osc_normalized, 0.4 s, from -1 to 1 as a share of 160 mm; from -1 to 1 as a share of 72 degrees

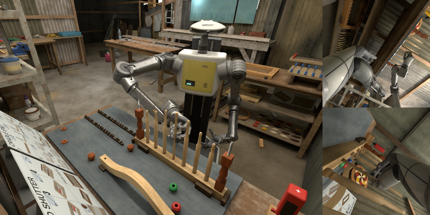R 705 25 925, 100 -6 -1, 6 100 2, 6, tips 17 39 134, 26 60 136, 7 61 135, -11 47 60. L 259 138 634, 32 -56 77, -84 22 50, 104, tips 9 10 133, 25 -112 135, 6 -113 135, -11 -113 131. Base. Camera 1268 165 1395, -82 -30 -49, -36 93 2

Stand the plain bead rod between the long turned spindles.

[0.000, 0.000, 0.000, 0.000, 0.000, 0.000, 0.75, 0.017, -0.086, 0.019, 0.007, 0.059, 0.013, 0.005, 0.052, 0.011, 0.000, 0.000, 0.000, 0.000, 0.000, 0.000, 0.000, 0.000, 0.000, -1.00, 0.000, 0.000, 0.000, 0.000, 0.000, 0.000, 0.000, 0.000, 0.000, 0.000, 0.000, 0.000, 0.000, 0.000, 0.000]
